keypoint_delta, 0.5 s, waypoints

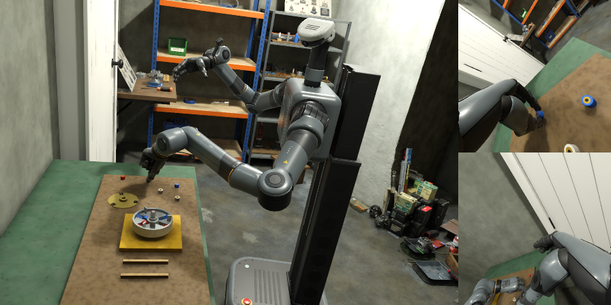R -116 296 1467, -2 38 -92, -100 5 4, 96, tips 17 -13 122, 29 106 124, 6 107 125, -18 107 121. L -201 604 1156, -29 96 -1, 36 10 -93, 3, tips 16 -33 124, 25 -60 126, 6 -44 70, -13 -40 62. Camera 648, 5 38 92, 99 -13 0

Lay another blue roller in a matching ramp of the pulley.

R499501500501499501501499501 L425505482648493539642501525t501495499i500506499m500500499r500499499
